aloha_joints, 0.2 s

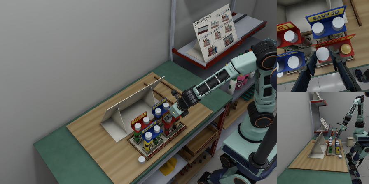R joints -42 7 6 128 -41 33 80, 394 259 180, 46 0 -89, 1 -100 0, 36. Torso joints 375. Base. Camera -187 918 1239, 56 -44 -70, -66 -75 -6
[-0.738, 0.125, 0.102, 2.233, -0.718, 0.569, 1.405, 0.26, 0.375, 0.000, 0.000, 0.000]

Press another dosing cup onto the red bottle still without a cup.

[-0.742, 0.136, 0.098, 2.241, -0.738, 0.554, 1.428, 0.00, 0.375, 0.000, 0.000, 0.000]
